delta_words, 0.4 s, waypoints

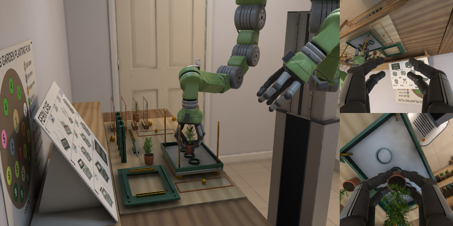R 72 462 1187, 0 100 0, 96 0 -29, 16, tips 19 -15 146, 18 17 146, -18 18 146, -18 -16 146. L 264 214 889, -63 76 12, -19 0 -98, 52, tips 18 34 147, 18 -33 146, -18 -33 146, -18 34 146. Base. Camera 550, 0 27 96, 100 1 0

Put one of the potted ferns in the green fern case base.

R down 6 away 2 tipaway 0 close 15t499510496i500485494m500484494r500514495 L right 0 tipaway 0 open 1t500499499i500500500m500500500r500500500 B500500500
